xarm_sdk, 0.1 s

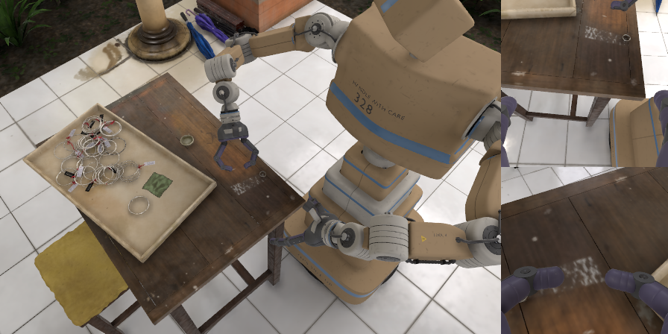R 439 -238 71, 40 60 -69, 85 -53 3, 34, tips 0 -26 130, 0 25 131. L 478 19 152, -2 -73 -68, -100 -5 8, 126, tips 0 75 146, 0 -74 146. Camera 841 287 1045, -37 -43 -82, -72 69 -3
right.set_servo_cartesian([439.3, -237.6, 70.8, 177.6, -46.1, 59.8])
right.set_gripper_position(230)
right.move_thumb(0.0, -25.5, 130.1)
right.move_index(0.0, 25.2, 130.6)
left.set_servo_cartesian([477.9, 19.1, 151.8, 172.9, -46.7, -82.0])
left.set_gripper_position(850)
left.move_thumb(0.0, 74.6, 146.1)
left.move_index(0.0, -73.7, 146.3)

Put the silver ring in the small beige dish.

right.set_servo_cartesian([396.9, -218.5, 56.4, 179.5, -45.4, 68.6])
right.set_gripper_position(232)
right.move_thumb(0.0, -25.9, 130.1)
right.move_index(0.0, 25.1, 130.5)
left.set_servo_cartesian([478.1, 19.0, 152.0, 173.0, -46.7, -82.0])
left.move_thumb(0.0, 74.5, 146.3)
left.move_index(0.0, -73.7, 146.2)
